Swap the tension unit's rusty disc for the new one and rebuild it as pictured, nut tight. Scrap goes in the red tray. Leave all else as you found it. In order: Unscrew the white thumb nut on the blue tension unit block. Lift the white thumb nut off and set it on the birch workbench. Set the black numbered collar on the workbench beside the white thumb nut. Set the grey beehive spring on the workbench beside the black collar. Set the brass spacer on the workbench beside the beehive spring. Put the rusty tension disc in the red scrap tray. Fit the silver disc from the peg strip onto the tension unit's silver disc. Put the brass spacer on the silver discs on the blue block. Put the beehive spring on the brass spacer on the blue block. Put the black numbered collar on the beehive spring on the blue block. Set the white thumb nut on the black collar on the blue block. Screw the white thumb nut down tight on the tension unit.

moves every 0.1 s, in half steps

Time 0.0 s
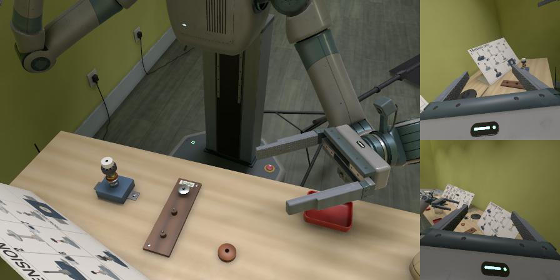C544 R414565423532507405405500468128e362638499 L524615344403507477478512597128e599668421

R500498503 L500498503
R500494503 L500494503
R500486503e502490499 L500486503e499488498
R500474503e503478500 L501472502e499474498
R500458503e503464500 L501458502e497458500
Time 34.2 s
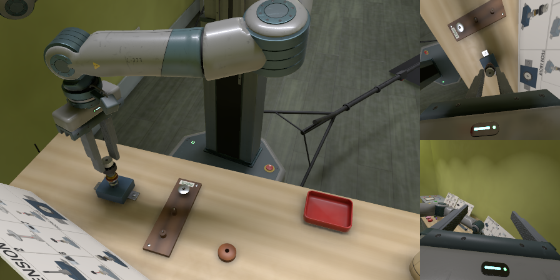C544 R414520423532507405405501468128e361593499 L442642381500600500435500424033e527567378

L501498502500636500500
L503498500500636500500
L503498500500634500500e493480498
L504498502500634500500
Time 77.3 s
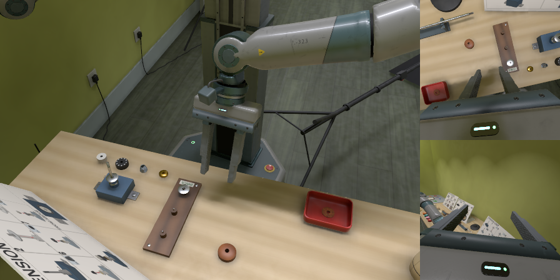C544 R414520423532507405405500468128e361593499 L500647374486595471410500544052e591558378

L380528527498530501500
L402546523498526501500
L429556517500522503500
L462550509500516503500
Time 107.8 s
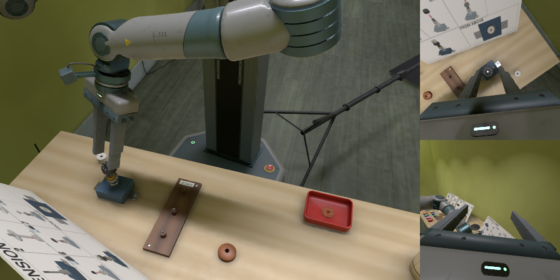C544 R414520423532507405405500468128e361593499 L440640383478595480431499572053e536556374

L465468573517466489496e418484518
L456486587519464488500
L455500593519464488500
L461522583519464488506
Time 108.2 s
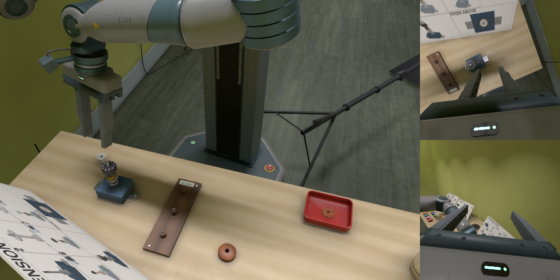C544 R414520423532507405405501468128e361593499 L433638397488598487417497556053e522555377

L468542573519464488500
L476568557519464488500
L482586542517464489500
L490592526515468491500
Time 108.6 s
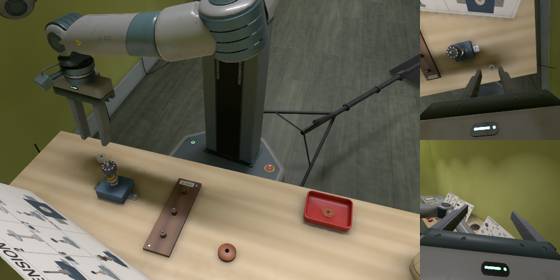C544 R414520423532507405405501468128e361592499 L428649406497600496407499537049e511563383

L494586515512474493500
L501562507506482495500
L502538503
L504516502
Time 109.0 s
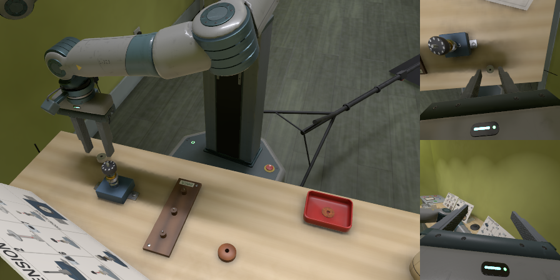C544 R414520423532507405405501468128e361592499 L428660407501600500404501527049e508572387

hold
hold
hold
L500510500
L500522500
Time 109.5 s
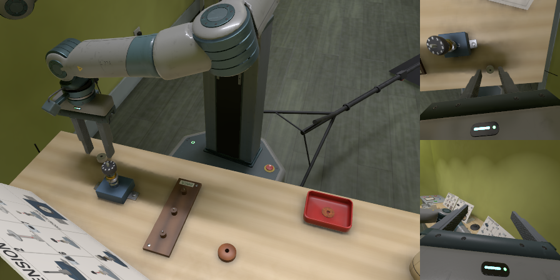C544 R414520423532507405405501468128e361592499 L428660407500600499404500527049e508572387

L501532502
L501532502
L503522500
L503512500
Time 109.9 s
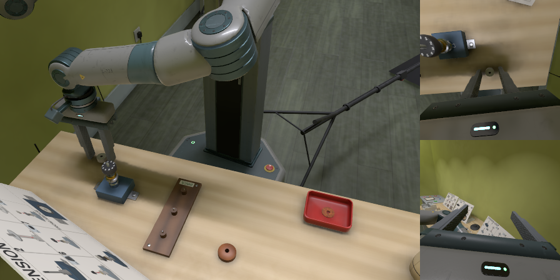C544 R414520423532507405405501468128e361592499 L427666407500600500404500527049e507576388

hold
hold
hold
L503498500501500502464
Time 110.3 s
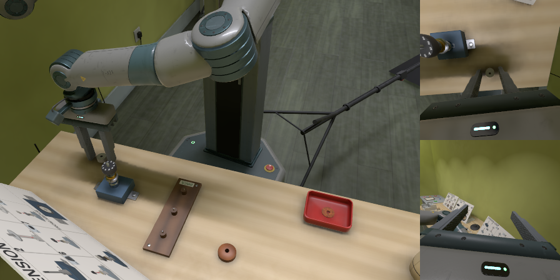C544 R414520423532507405405501468128e361592499 L427666407500600499404500527049e507576388

hold
hold
hold
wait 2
L501480502500480500500e496488498
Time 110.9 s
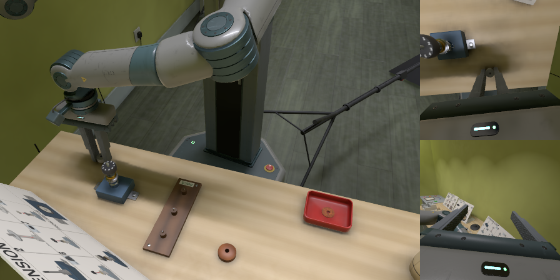C544 R414520423532507405405501468128e361592499 L427666407500600500404500527023e508576388

L503458500500458500500
L503428498500424500500
L506410495500398500500
L508398491500378500500
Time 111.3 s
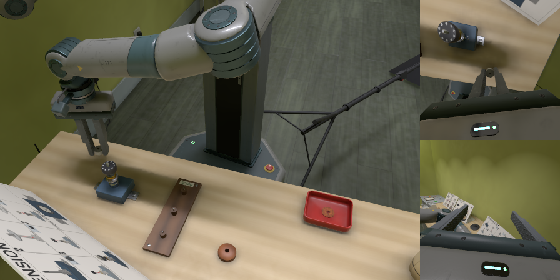C544 R414520423532507405405501468128e361592499 L427657407499600500400499492023e509572386

L512400486502370499500e512464483
L514406476502366499500e517464482
L518416471502364499500e519468483
L523430462500364500500
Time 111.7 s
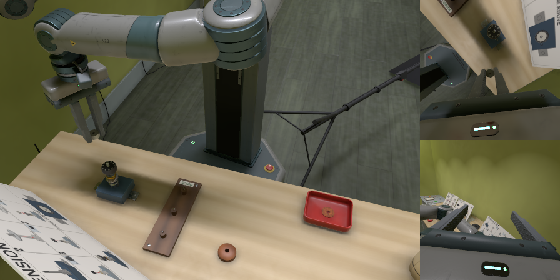C544 R414520423532507405405501468128e361593499 L429642403500600500434500425023e512566383

L529442452500364500500
L536462439500366500500
L542478430500366500500
L544496423500366500500e546508485
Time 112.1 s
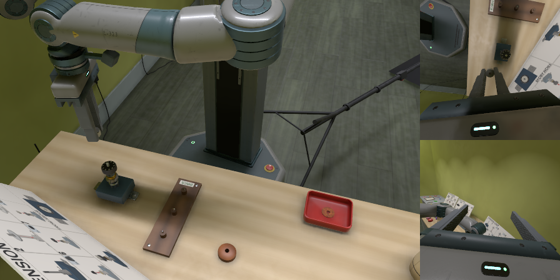C544 R414520423532507405405501468128e361592499 L434634394500600500506500400023e519565380

L544504423500366500500
L538516435500376500500
L530524451500394500500
L519528473500430500500
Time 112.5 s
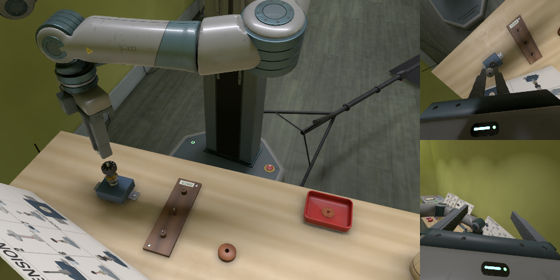C544 R414520423532507405405501468128e361592499 L441636382500600500571500429023e526568378

L510524487
hold
hold
L503500500
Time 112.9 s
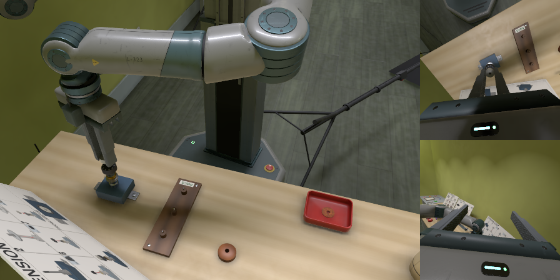C544 R414520423532507405405501468128e361592499 L442640381500600500581500441023e527571379

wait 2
L502502503
L502504503
L502508503
L503510500
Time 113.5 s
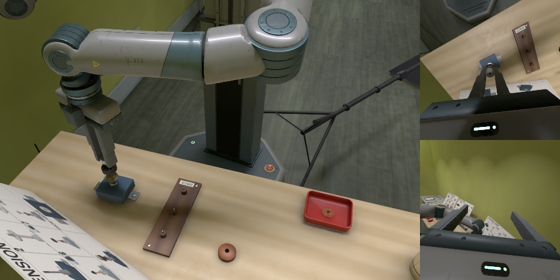C544 R414520423532507405405501468128e361593499 L442640381500600500581500441023e527571379

L503512500
L503510500
L503506500
hold
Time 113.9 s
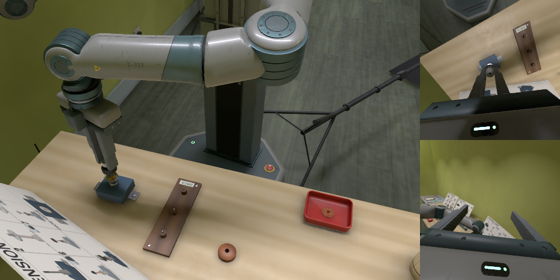C544 R414520423532507405405501468128e361592499 L442642381500600501581500441023e527572379

hold
L503502500498544501500
L503502500498588501500
L503502500500624500500e496478495
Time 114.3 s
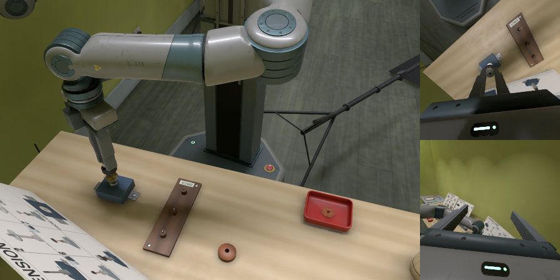C544 R414520423532507405405500468128e361593499 L442642381500600500561500421023e527572379

L503502500500634500500
L503502500500638500500
L504502502500638500500
L504502502500638500500e495482496
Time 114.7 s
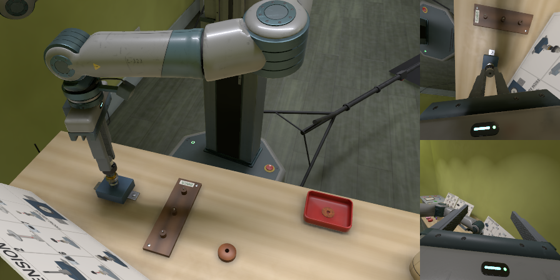C544 R414520423532507405405501468128e361593499 L442642381500600500487500401023e527568378

L504502502500638500500
L504502502500640500500
L504502502500640500500
L502502503500640500500e493482498
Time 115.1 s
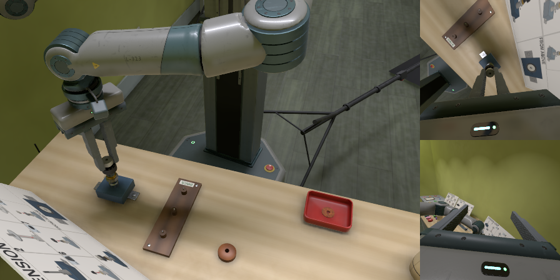C544 R414520423532507405405501468128e361593499 L442642381500600500420500441023e527565377

L502502503500638500500
L502502503500638500500
L502502503500638500500
L504502502500638500500
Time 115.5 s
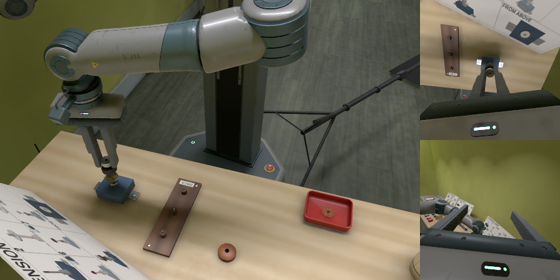C544 R414520423532507405405501468128e361593499 L442642381500600500401500516023e526562377

L504502502500640500500e494486499
L504502502500640500500
L504502502500640500500
L504502502500638500500
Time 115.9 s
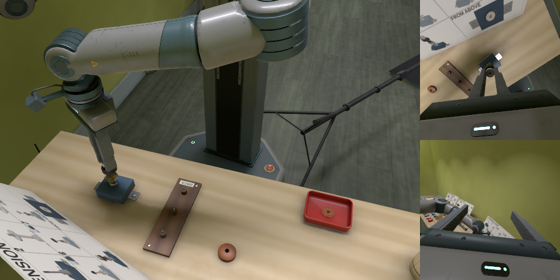C544 R414520423532507405405501468128e361593499 L442642381500600500443500582023e526560377

L504502502500630500500
L504502502500594500500e493492501
L504502502500552500500
hold
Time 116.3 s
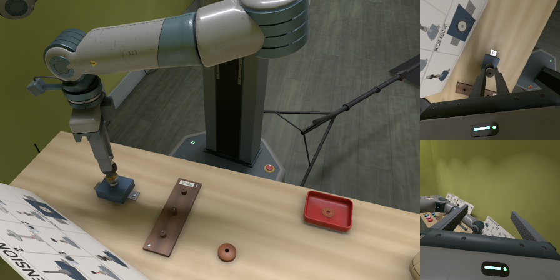C544 R414520423532507405405501468128e361593499 L441642381500600500489500599023e525558376

hold
hold
hold
L504502502500500500515
L504502502500500500510
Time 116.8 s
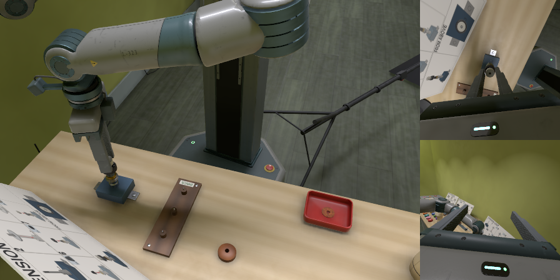C544 R414520423532507405405501468128e361593499 L442643381500600500491500600038e525558376

hold
hold
L501496502498476501500
L501496502498432501500
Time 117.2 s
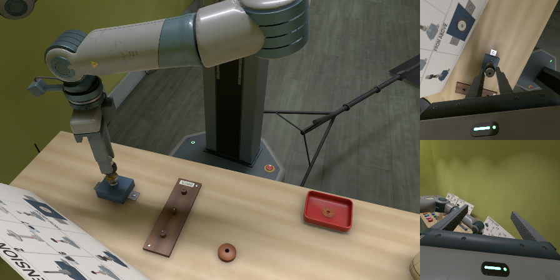C544 R414520423532507405405501468128e361592499 L442643381500600500484500599033e525558376

L501496502500392500500
L503498500500368500500
L503500500500360500500e500512503
L504498502500358500500
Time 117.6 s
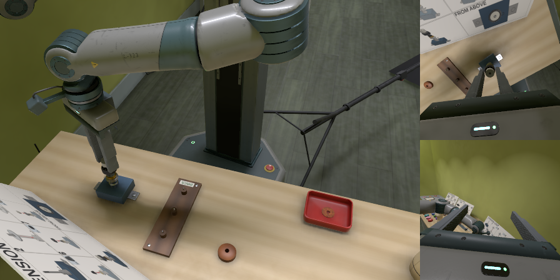C544 R414520423532507405405501468128e361592499 L442643381500600500422500562033e526560377

L503498500500358500500
L503498500500360500500
L503498500498360501500e500514503
L504498502498360501500
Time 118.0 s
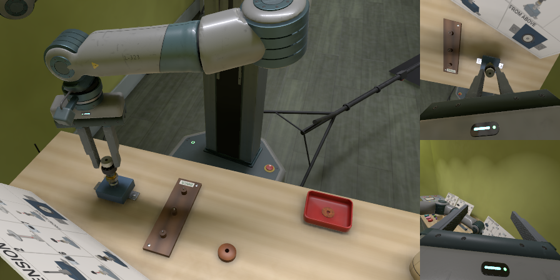C544 R414520423532507405405501468128e361592499 L442643381500600500401500486033e526563377

L504498502500358500500
L504498502500358500500
L503498500500358500500e498514504
L503498500500360500500
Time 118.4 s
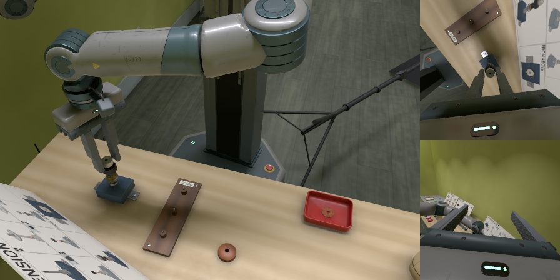C544 R414520423532507405405501468128e361592499 L442643381500600500443500418033e527565377

L501498502500360500500
L501498502500360500500
L503498500500358500500
L503498500498358501500e499520506
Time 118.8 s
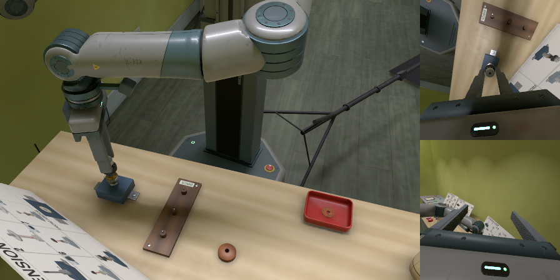C544 R414520423532507405405501468128e361592499 L442643381500600500521500402033e527568378

L504498502500358500500
L503498500500360500500
L501498502501360502500
L501498502498360501500e499524508
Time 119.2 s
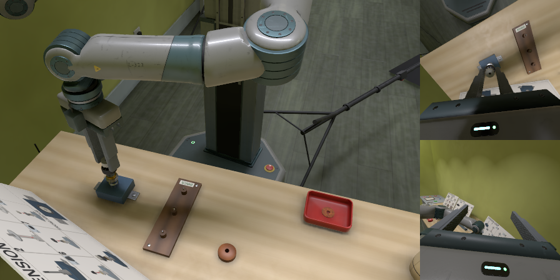C544 R414520423532507405405501468128e361593499 L442643381500600500586500448033e527572379

L501498502498360501500
L504498502500360500500
L504498502501358502500e499526508
L503498500501358502500
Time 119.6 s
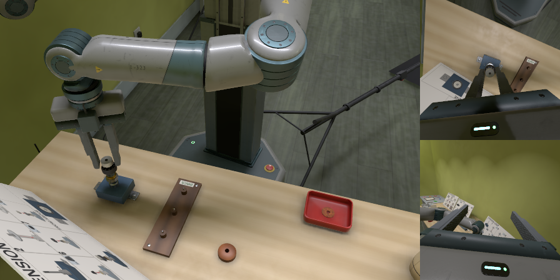C544 R414520423532507405405501468128e361593499 L442642381500600500596500527033e527576381

L503500500500358500500
L501498502500360500500
L501498502500384500500e494524512
L501498502498426501500
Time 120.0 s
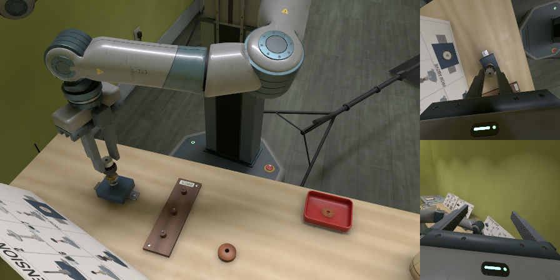C544 R414520423532507405405501468128e361592499 L441642381500600501552499586033e527581383

hold
hold
L503498500500500500467
L503498500
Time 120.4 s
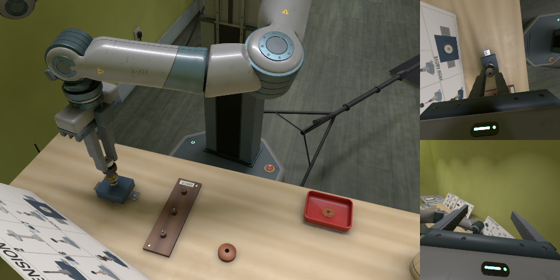C544 R414520423532507405405501468128e361593499 L441643381500600500545500590024e527582383

hold
hold
L504498502500524500500
L504498502500568500500
L504498502500610500500
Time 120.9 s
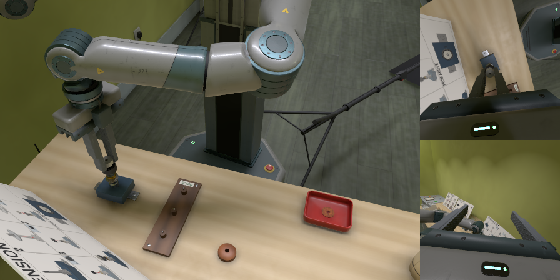C544 R414520423532507405405501468128e361593499 L441643381500600500562500578024e527581382

L504498502500634500500e500468487
L504498502500640500500
L504498502499642498500
L504498502499642498500
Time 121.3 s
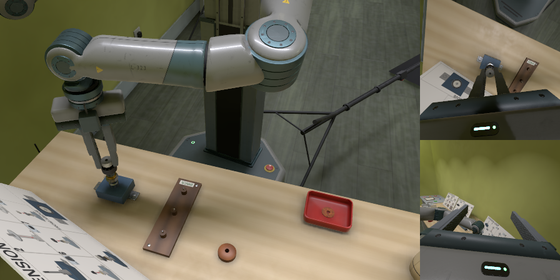C544 R414520423532507405405501468128e361593499 L442643381500600500600500509024e527576380

L503498500499642498500
L503498500500642500500e494472492
L503498500500642500500
L503498500499642498500
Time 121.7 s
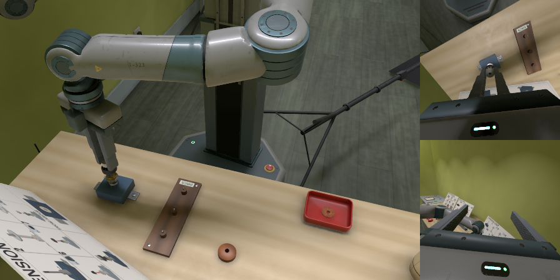C544 R414520423532507405405500468128e361593499 L442643381500600500574500433024e527572379

L503498500499642498500
L503498500499642498500e492476496
L503498500499642498500
L503498500500642500500
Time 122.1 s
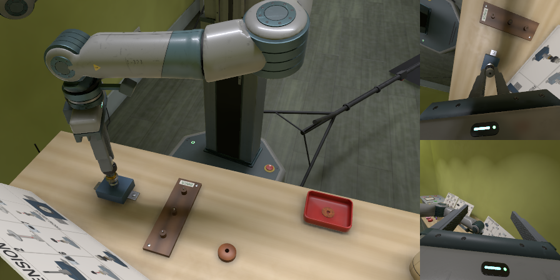C544 R414520423532507405405501468128e361592499 L442643381500600500502500400024e527568378

L504498502500642500500
L502498503498642501500e495480496
L502498503498642501500
L502498503500642500500
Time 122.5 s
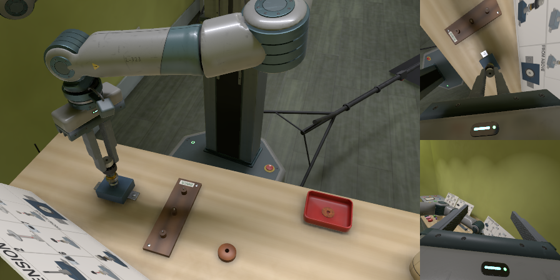C544 R414520423532507405405501468128e361592499 L442643381500600500428500431024e526565377

L502498503500642500500
L502498503498644501500e493484498
L502498503498644501500
L502498503500642500500
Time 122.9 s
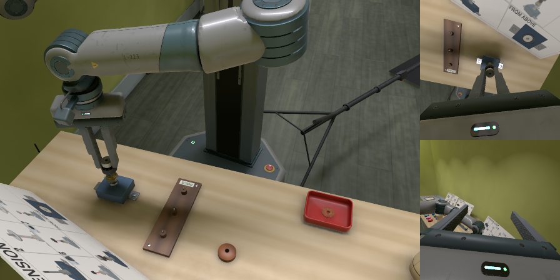C544 R414520423532507405405501468128e361593499 L442643381500600500400500506024e526562377

L502498503500642500500
L502498503500642500500
L504498502500642500500e494486499
L504498502500642500500
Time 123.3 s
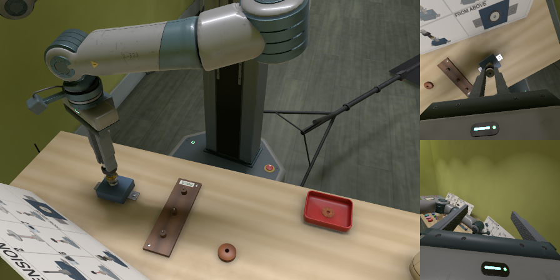C544 R414520423532507405405501468128e361592499 L441643381500600500429500570024e526560377

L504498502500642500500
L504498502500618500500
L504498502500574500500
hold
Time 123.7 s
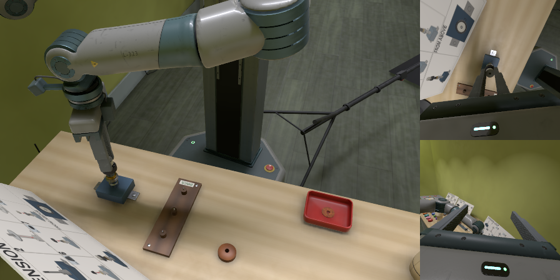C544 R414520423532507405405501468128e361592499 L441643381500600500493500600024e526558376

hold
hold
L504498502500500500500
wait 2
L504498502500498500515
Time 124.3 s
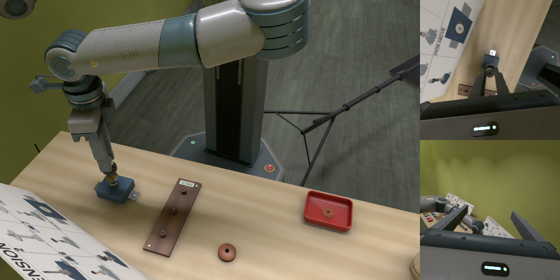C544 R414520423532507405405501468128e361592499 L441643381500600500495500600024e526558376

L504498502500498500509
hold
hold
L503498500500492500500
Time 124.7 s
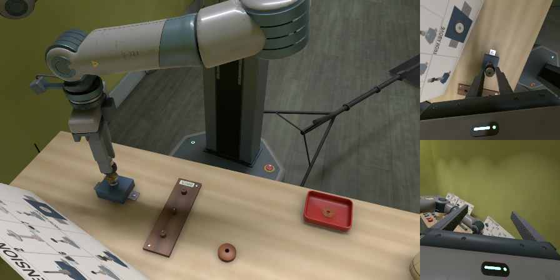C544 R414520423532507405405500468128e361592499 L442643381500600500495500600033e526558376

L501498502500454500500e498500501
L501498502500410500500
L501498502500376500500
L503498500500362500500
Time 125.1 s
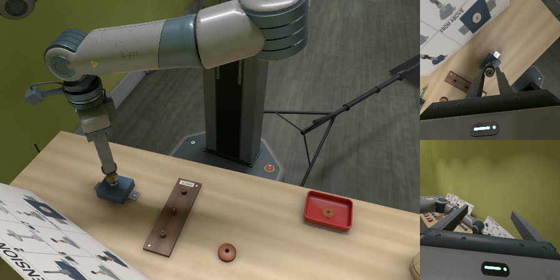C544 R414520423532507405405501468128e361593499 L441643381500600500447500585033e526559376

L503498500500360500500e500514503
L503498500500358500500
L503498500498358501500
L504498502500358500500e500514503
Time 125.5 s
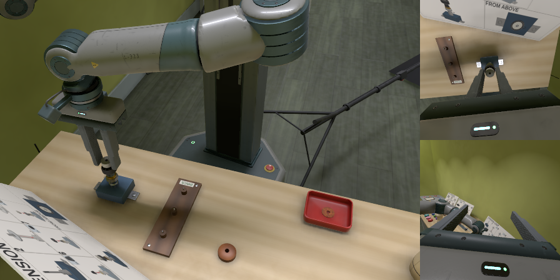C544 R414520423532507405405501468128e361593499 L442643381500600500402500519033e526561377

L504498502500358500500
L503498500500358500500
L503498500500358500500e498516504
L503498500500358500500
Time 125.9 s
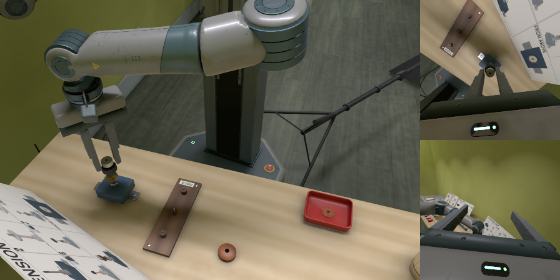C544 R414520423532507405405501468128e361593499 L442643381500600500419500441033e526564377

L503498500500358500500
L504500502500358500500e498518504
L501498502500358500500
L503498500500358500500
